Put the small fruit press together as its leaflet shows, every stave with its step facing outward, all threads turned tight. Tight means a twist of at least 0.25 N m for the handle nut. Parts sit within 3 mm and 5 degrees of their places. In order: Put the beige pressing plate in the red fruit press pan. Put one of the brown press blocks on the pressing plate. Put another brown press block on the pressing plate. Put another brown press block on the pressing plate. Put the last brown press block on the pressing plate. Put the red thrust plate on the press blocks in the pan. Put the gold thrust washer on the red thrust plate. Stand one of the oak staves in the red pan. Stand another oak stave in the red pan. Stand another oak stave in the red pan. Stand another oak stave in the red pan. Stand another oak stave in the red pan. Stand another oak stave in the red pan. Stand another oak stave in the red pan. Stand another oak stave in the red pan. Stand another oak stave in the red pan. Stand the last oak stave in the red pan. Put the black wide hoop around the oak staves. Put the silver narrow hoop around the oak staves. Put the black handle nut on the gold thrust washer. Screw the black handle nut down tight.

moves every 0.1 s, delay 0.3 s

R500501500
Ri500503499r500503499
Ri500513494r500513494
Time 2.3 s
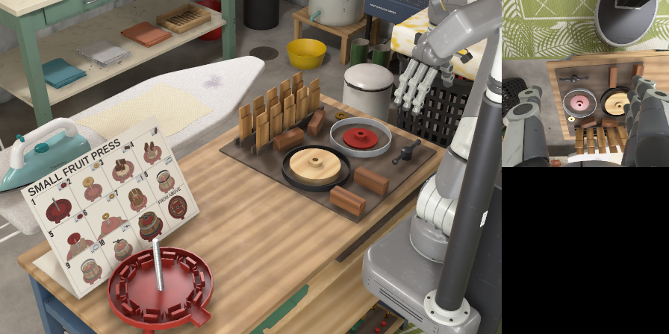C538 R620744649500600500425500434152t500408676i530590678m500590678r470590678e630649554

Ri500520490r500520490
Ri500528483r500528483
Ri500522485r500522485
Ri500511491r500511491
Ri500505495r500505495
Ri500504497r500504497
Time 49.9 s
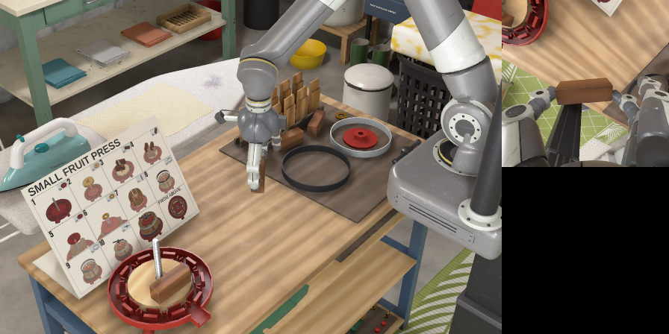C538 R502755580501600500521499598095t500437676i530599675m500556678r470599675e572618577

R450493466500515501500
R450494466500515501500
R450494466500515501500
R451494466500515501500
R452497467500514501500
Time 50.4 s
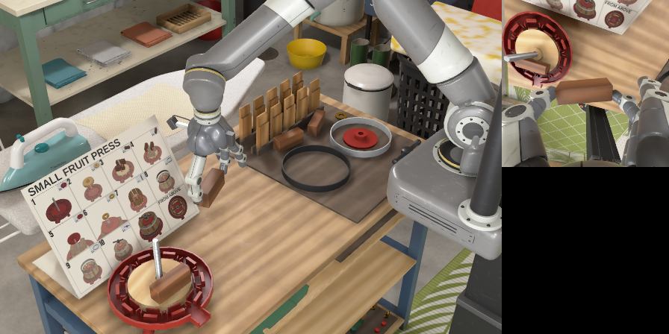C538 R473751561501600500549499587095t500437676i530599675m500556678r470599675e555627569

R456506470500513501500e471536481
R463517475500511501500
R473532483500508502500
R482545489500505502500
R491552495
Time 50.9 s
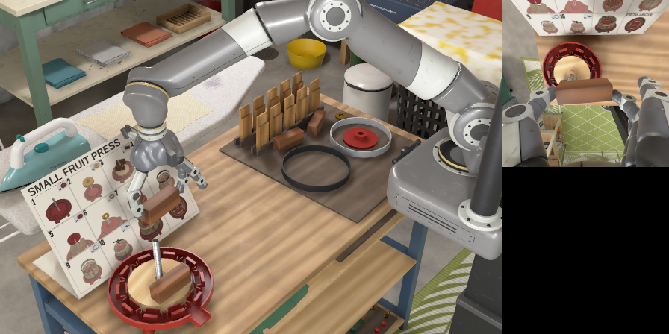C538 R446749543501600500572499570095t500437676i530599675m500556678r470599675e537645557

R497554500
R500548501
R501538501
R501526501500500501500
R501516502
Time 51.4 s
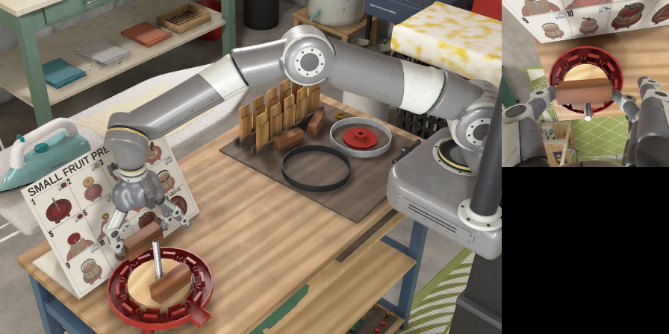C538 R437770537501600501578499563095t500437676i530599675m500556678r470599675e526665551

R501507501
hold
R500500500
hold
hold
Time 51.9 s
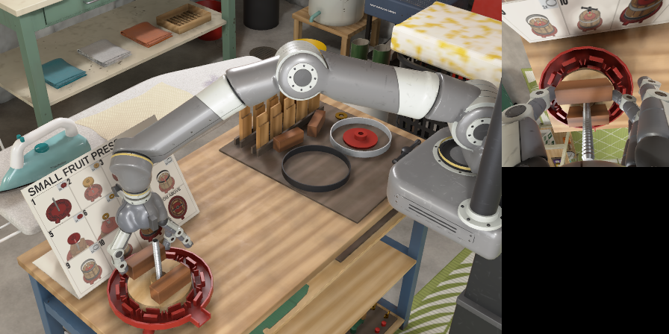C538 R438786538500600501578499563095t500437676i530599675m500556678r470599675e524672551

R501503500
R503506499501500501500
R503509498
R503510498502499501500e499502500
R502510500
R501508500
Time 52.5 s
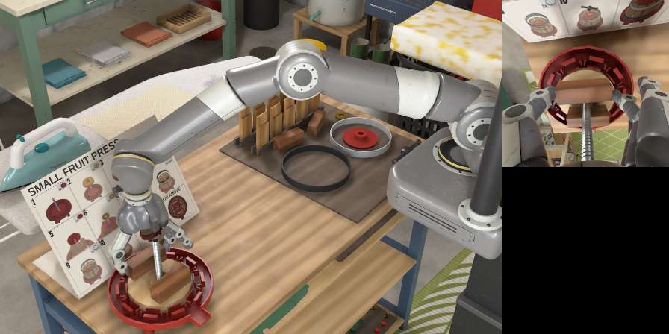C538 R438787538499600501578500563095t500437676i530599675m500556678r470599675e524672551

hold
hold
hold
Rt500506501m500491500
Rt500501500m500500501
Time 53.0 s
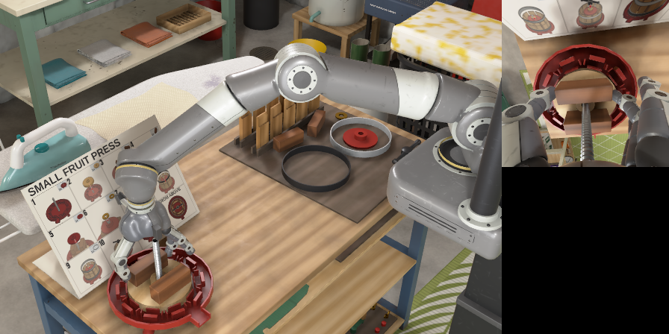C538 R439791537499600503577499564095t500437676i530599675m500556678r470599675e524673551

Rt500499500m500502500
Rt500497500m500503500
Rt500496501m500503500
Rt500491501i500507496m500509500r500507496
Rt500490500i500514491m500512500r500514491
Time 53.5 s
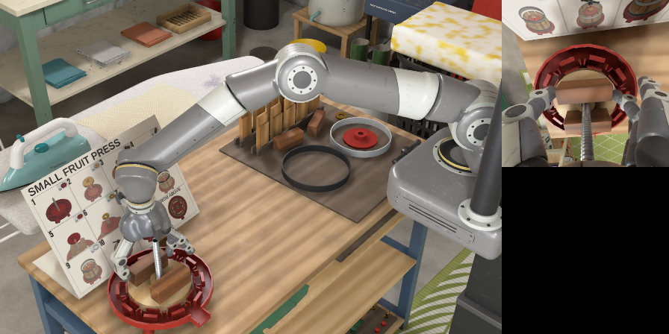C538 R439791537499600503577499564099t500436676i530599675m500559679r470599675e524673551

Ri500514491r500514491
Rt500497499i500514490r500514490
Rt500500499i500513490r500513490
Ri500510492r500510492
Ri500506495
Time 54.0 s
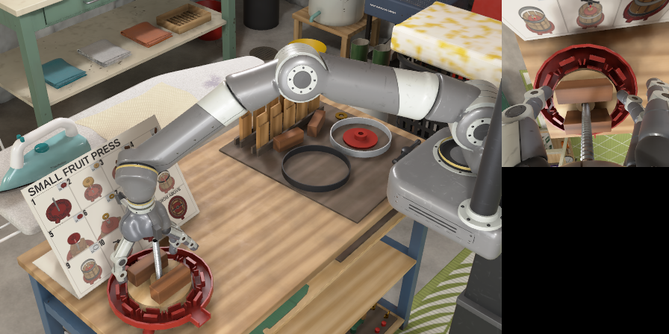C538 R439791537499600503577499564120t500426677i530611668m500570679r470610668e524673551

Rr500503497
R500499500i500501499
R500494501
R501485501
R501476501i500502498
